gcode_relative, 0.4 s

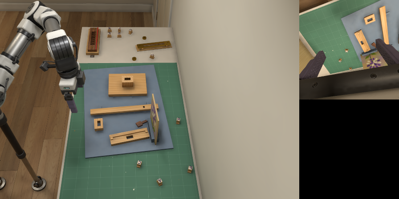R 572 -10 367, 8 -1 -100, 0 100 -1, 110. Base. Camera 804 -699 1182, 3 65 -76, 100 1 5

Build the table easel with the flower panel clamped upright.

G91 G1 X49.1 Y52.7 Z-65.5 A-0.9 B-10.4 C0.6 S56.0
